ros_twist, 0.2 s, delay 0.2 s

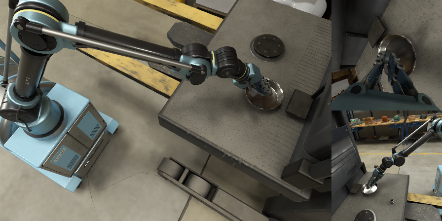R 1093 501 81, 61 36 -70, -60 -36 -71, 14. Camera 1011 -63 860, -24 35 -90, 87 48 -5

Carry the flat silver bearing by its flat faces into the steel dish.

twist: {linear: {x: 0.002, y: 0.001, z: -0.020}, angular: {x: 0.00, y: 0.00, z: 0.00}}
gripper: {position: 0.000}
